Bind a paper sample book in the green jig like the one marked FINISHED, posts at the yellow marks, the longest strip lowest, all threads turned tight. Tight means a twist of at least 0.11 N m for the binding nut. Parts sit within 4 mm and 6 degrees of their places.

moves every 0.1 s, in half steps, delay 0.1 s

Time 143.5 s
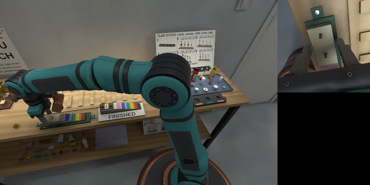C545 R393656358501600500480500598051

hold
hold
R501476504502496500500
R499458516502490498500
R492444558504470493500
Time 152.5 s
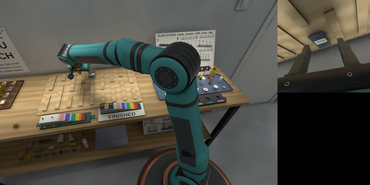C545 R420650444500587549400501498054

R518534548502476502500
R509516522
hold
R502498500
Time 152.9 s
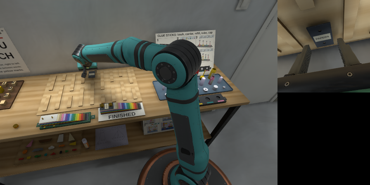C545 R423657455490587549402500480054

hold
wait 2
R502508498
R502520498
R502526498
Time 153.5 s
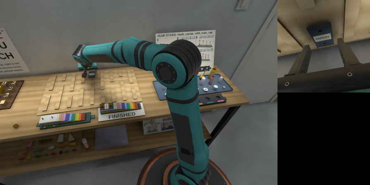C545 R423658456490586549402500480054

R502520500
R502510498
R502502498500502500486
R502498498
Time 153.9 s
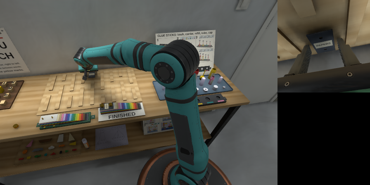C545 R423662456490586549402500480054

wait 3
R502496498500500500495
hold
hold
R500478490500504500500
R495460475500510500500
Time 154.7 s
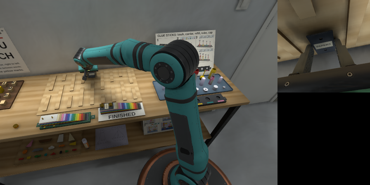C545 R423662456491587549402500481043

R483440440500526500500
R471434406500542500500
R462438378500556500500
R459448363500562500500
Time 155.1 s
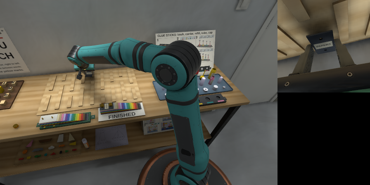C545 R421654448496587550400500493043

R455462355500566500500
R455474350500568498500
R453484346500570498500
R453492345497572499500
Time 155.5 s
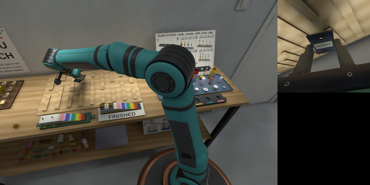C545 R413647424515586548405499530043

R454496344498572501500
R455498344497572499500
R453500342497572500500
R453502341497574500500
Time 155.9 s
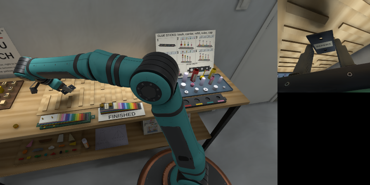C545 R405646398533586538425499566043

R452508342499574499500
R455512348498570499500
R461518367498560499500
R470518395498548499500
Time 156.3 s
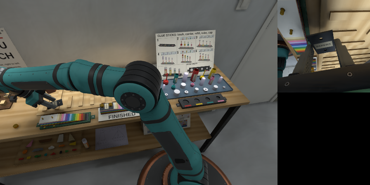C545 R396647371545586521459499591043

R484512435497530501500
hold
R500500492
hold
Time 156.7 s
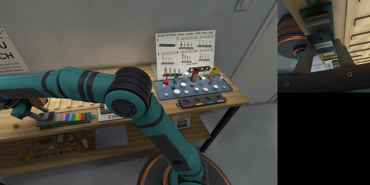C545 R392650358549587511480499598043

hold
hold
R502500498
R504504499
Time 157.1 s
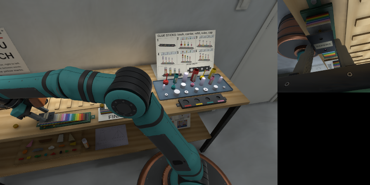C545 R392650358549587510480500598043

R504508499
R502510498
R502512498
R500514498
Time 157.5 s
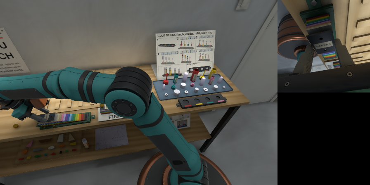C545 R392652358549587510480500598043

R502510498
R502504498500500500510
R502498498500500500508
hold
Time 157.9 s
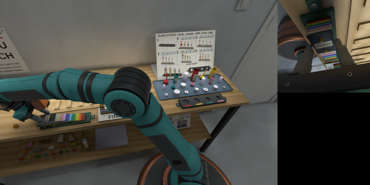C545 R392654358549587510480500598053

hold
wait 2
R496478499500490502500
R488460498499474506500
R473456494496440511500
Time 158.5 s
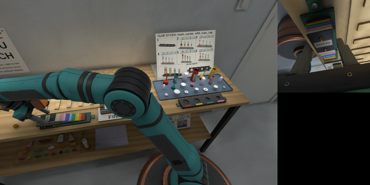C545 R392653358548587511478500597051

R457464491492408516500
R446480492488386517500
R439486491486376518481
R439492491483374515500
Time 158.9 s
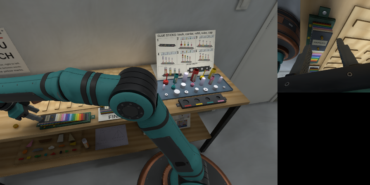C545 R384648357530591527432501573050

R440494490481372512500
R439496488479374508500
R438496489476374505500
R439498490476376500500
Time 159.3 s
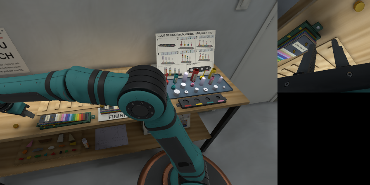C545 R374647355503596528400501508032

R440502491478378496500
R441508490479378492500
R440514489481376488500
R439528488483376485500
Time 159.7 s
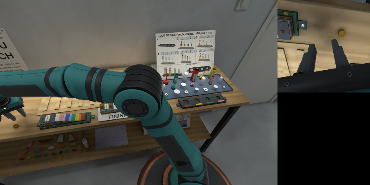C545 R363648353492599513420502439032

R440544491485378484500
R450556493491398484500
R463558494494420487500
R480540496498452492500
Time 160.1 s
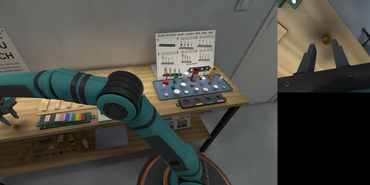C545 R353656352498600501476501403032

R493518497
hold
hold
hold
R504512500
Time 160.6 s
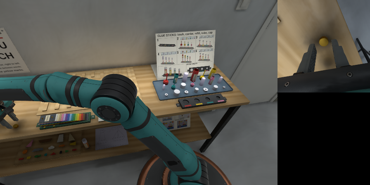C545 R351660352500600500491500400032

R506526499
R506532499
R504526498
R502512498
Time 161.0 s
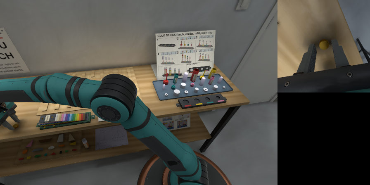C545 R352663352500600500491500400032

R502504498500500500484
hold
hold
hold
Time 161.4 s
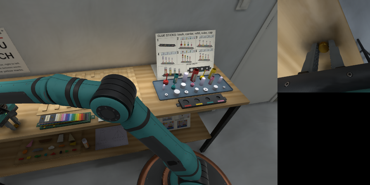C545 R352665352500600500491500400020

hold
R502496500500500500494
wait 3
R504472498500496502500
R508446499500488502500
R524416502500452502500
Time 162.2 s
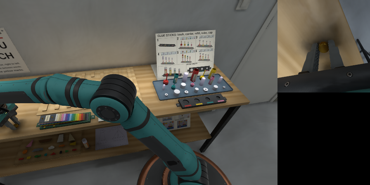C545 R352664352500600500492500400020

R542406505500412500500
R556418508500380498500
R562440507500368498500
R561464506501366498500
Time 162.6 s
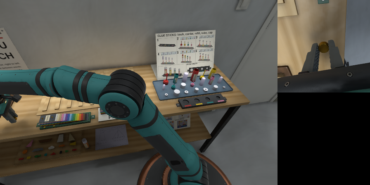C545 R359650353500600500542500409020

R561480506500364500500
R561488507499364499500
R563492508499364498500
R561496509499364498500
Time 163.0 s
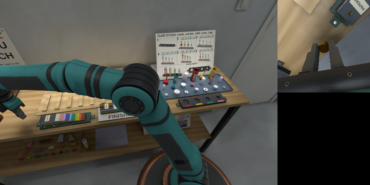C545 R369647354500600500594500467020

R562498508500364500500
R562502508500364500500
R562506507500364500500
R555512507500378500500
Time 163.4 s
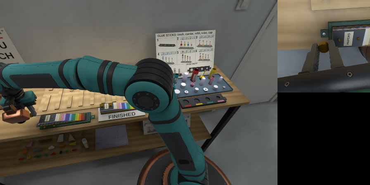C545 R379647356500600500589501545020

R546518506501398498500
R533516503501432499500
R518510501502464499500
hold
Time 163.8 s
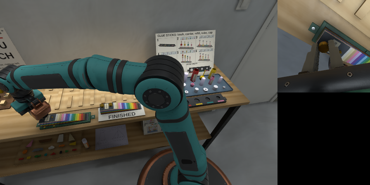C545 R386650357500600500551500586020

hold
hold
R502500499
R502506499
R502510499
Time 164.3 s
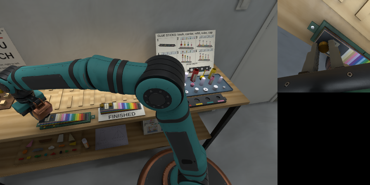C545 R387651357500600500548500587020

R502510499
R502508499
R502506499
hold
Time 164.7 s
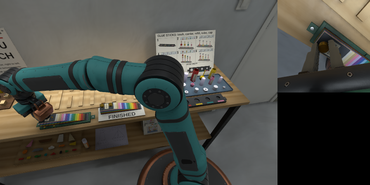C545 R387653357500600500549500587020

R502500499501506502500
R502500499501544502500
R502500499501588502500
R502500499500622500500
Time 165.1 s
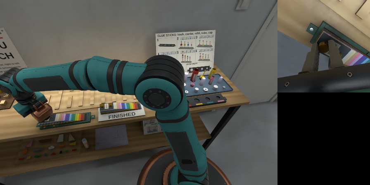C545 R387653357500600500559500581020

R502500499498634501500
R501500498499636502500
R501500498499636502500
R501500498500638500500
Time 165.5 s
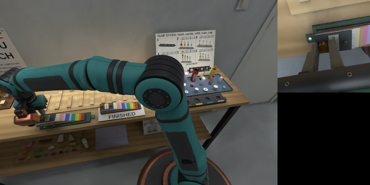C545 R387653357500600500599500517020

R502500500500638500500
R502500500500638502500
R502500499501636502500
R502500499501636502500
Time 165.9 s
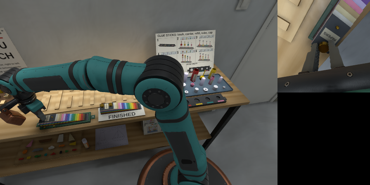C545 R387653357500600500580500440020

R501500499501636501500
R501500498502638501500
R501500498502638501500
R500500498500638500500
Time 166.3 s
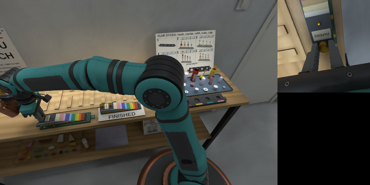C545 R387653357500600500513500401020

R500500498500638500500
R500500500500638502500
R500500500503636501500
R500500500503636501500
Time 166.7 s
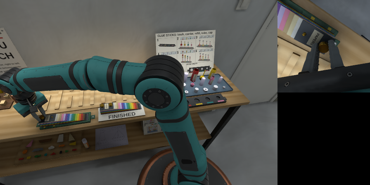C545 R387653357500600499437500422020

R501500499500636500500
R501500498500638500500
R501500498500638500500
R500500500500638500500
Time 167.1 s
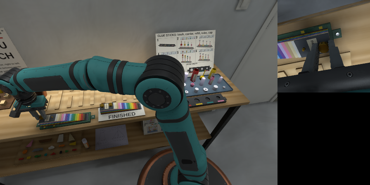C545 R387653357500600500400500491020

R500500500500638500500
R500500500500638500500
R502500499500636500500
R502500499500636500500
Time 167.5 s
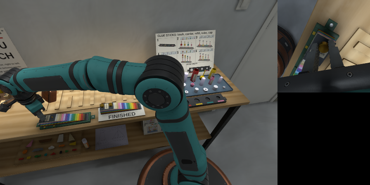C545 R387653357500600500425500566020

R501500499500636500500
R501500498500618500500
R501500498500576500500
hold
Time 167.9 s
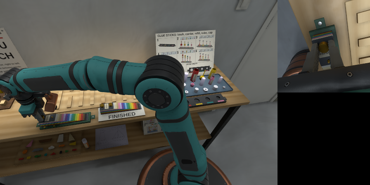C545 R387653357500600500490500599020

hold
hold
hold
R500500500500500500510
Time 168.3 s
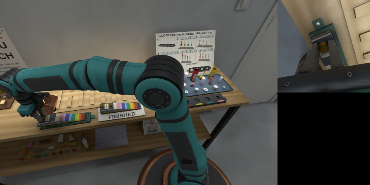C545 R387653357500600500498500600020

R500500500500500500509
hold
hold
R504496498500480500500
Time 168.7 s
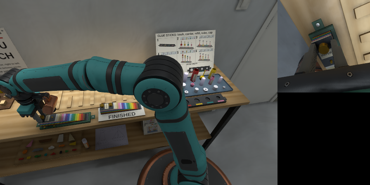C545 R386654357500600500498500600029

R504494498500438500500
R504494498500398500500
R502494498500372500500
R503496499500366500500
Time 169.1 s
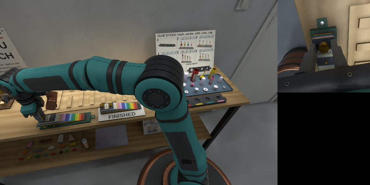C545 R387653357500600500461500592029

R501496498500364500500
R501496498500364500500
R502496499501364502500
R502498499501364502500
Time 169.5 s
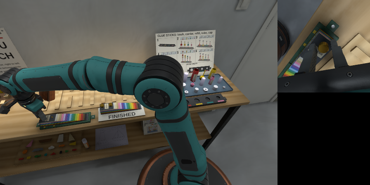C545 R386653357501600500407501536029

R504498499500364500500
R502496500500364500500
R502496498500364500500
R503496499499364502500
